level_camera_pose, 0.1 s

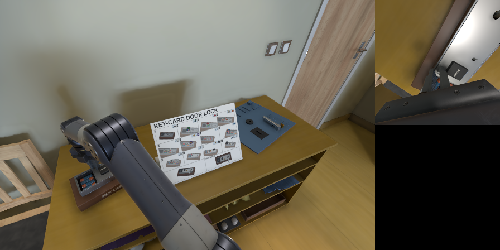R -411 644 493, 0 100 0, 100 0 -10, 12. Base. Camera 734, 0 64 77, 100 0 0
R397661373500600500600500490012 B500500500

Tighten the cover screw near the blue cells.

R396661373500600499593500538012
